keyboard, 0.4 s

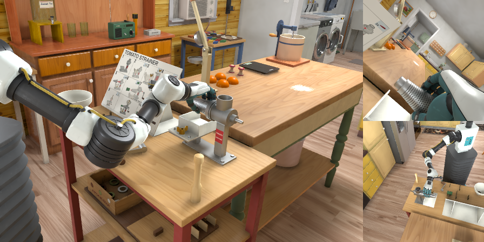R 95 450 1079, 41 85 34, 54 -52 66, 37, tips 17 19 124, 22 71 125, 5 71 125, -13 73 122, -27 71 110. Base. Camera 620, 2 43 90, 100 -4 0

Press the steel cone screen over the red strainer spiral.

> a1 r1 i9 l9 x15
